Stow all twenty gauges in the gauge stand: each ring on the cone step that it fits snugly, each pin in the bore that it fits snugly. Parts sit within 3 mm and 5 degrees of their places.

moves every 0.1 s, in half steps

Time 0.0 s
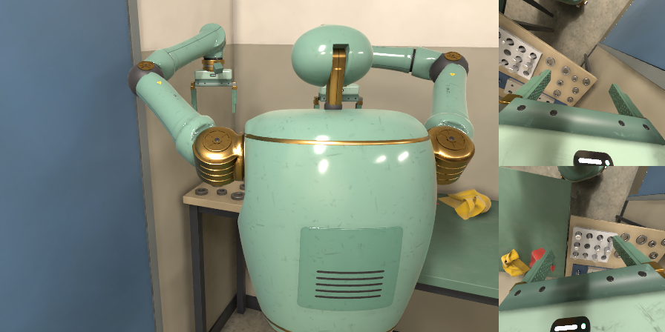C519 R565574561499600499400499498110e628528530 L466564576499600499400499501110e433533518

hold
hold
Re500498500 Le498498501
R500502500e500494500 L500502500e497496499
Re502490499 Le496492499
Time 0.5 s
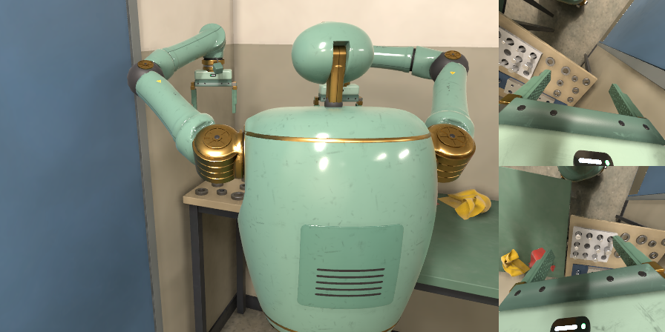C519 R565574561499600499400499498110e628527530 L466565576499600499400499501110e433532518

Re503488501 Le496490499
Re502484499 Le495486497
Re502484499 Le495486497
Re502482499 Le495484497
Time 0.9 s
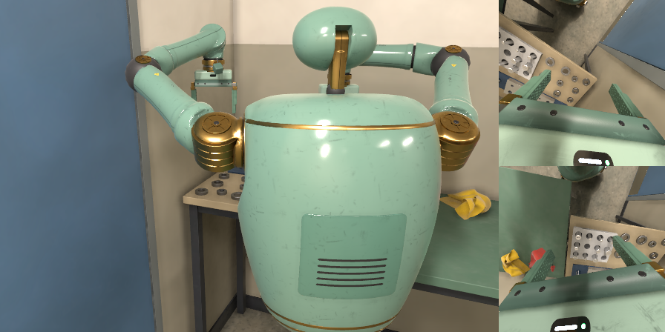C519 R565574561499600499400499498110e629524530 L466564576499600498400499501110e432529517

Re502482499 Le495484497
Re502482499 Le495484497
Re502482499 Le496482495
Re502482499 L499498498e496482495
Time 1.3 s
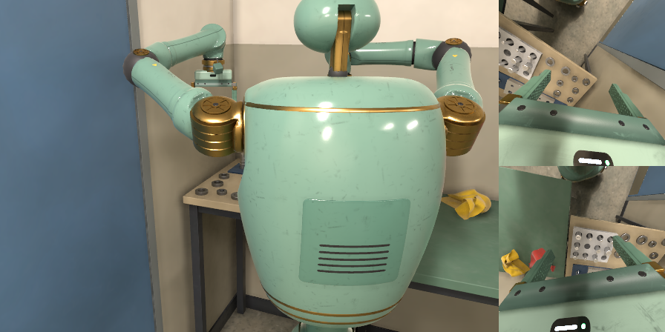C519 R565574561499600499400499498110e629520530 L466565576499600498400499502110e431525517

R499498498e500482500 Le497486497
Re500484500 Le497486497
L501498497
R502498499e502492499 Le499490498
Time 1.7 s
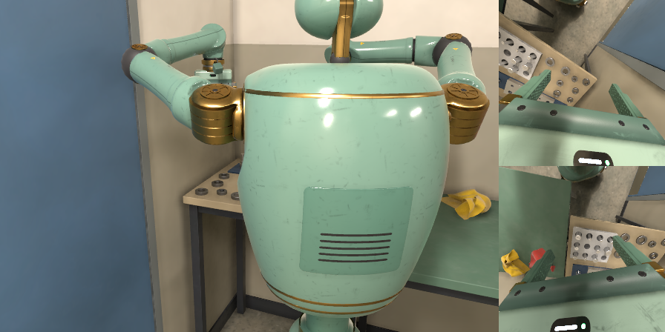C519 R565574561499600499400499498110e629517530 L466565575499600498400499501110e431523516

Re501490497
hold
hold
hold
hold
